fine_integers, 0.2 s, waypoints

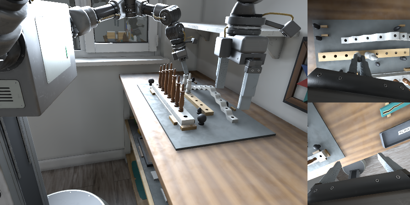R 578 -247 1034, 0 0 -100, 0 -100 0, 110. L 634 376 913, 34 -3 -94, -8 -100 0, 10. Base. Camera 372 -642 1187, 9 91 -41, 100 -8 3
57768,-24703,103447,31411,-3,-15,11000,63439,37553,91256,30736,-1160,5443,951,0,0,0

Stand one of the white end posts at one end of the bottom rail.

57717,-24737,103466,31416,-6,-1,11000,59316,38697,95659,30731,-1158,5659,0,0,0,10
